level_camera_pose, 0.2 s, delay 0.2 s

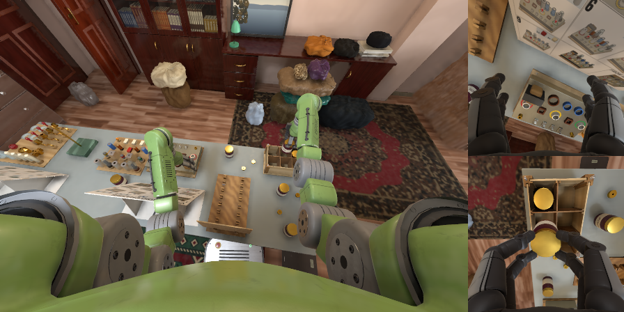R 303 683 506, -1 100 -1, -12 -1 -99, 31, tips 19 -24 146, 18 23 146, -18 22 145, -18 -23 146. L -276 709 352, 0 100 0, -95 0 -31, 126, tips 18 74 147, 18 -74 147, -18 -74 147, -18 74 147. Base. Camera 876, 0 85 52, 100 0 0
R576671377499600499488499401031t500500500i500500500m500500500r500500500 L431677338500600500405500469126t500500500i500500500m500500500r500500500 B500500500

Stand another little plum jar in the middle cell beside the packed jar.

R578673377500600500488500401016t500518493i501474489m501477491r500525490
